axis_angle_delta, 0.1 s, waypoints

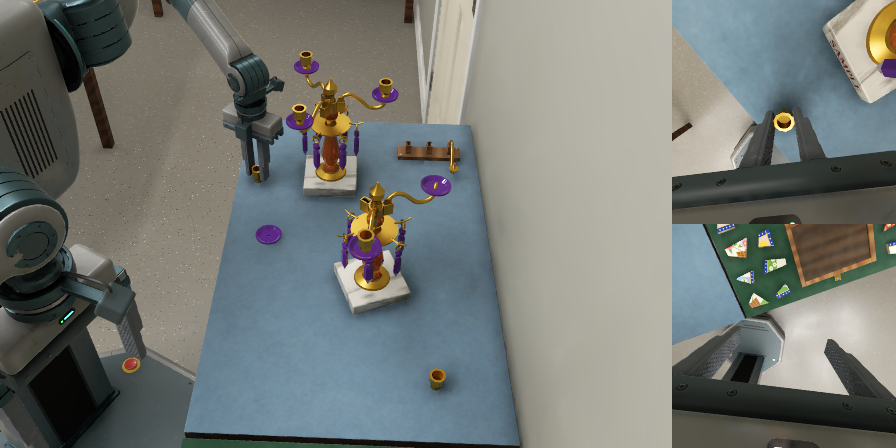R 478 -211 1179, 0 0 -100, 0 -100 0, 128. L 134 544 776, 0 0 -100, 100 0 0, 27. Base. Camera 893 -414 1821, -35 61 -71, 87 50 0

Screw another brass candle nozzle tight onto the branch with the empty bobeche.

right position: 0.0 0.0 0.0; rotation: 0.51 -0.85 0.13 0.1
left position: 0.0 0.1 0.6; rotation: 0.18 -0.70 0.69 0.5; gripper: 2.0
base: 0.0 0.0 0.0
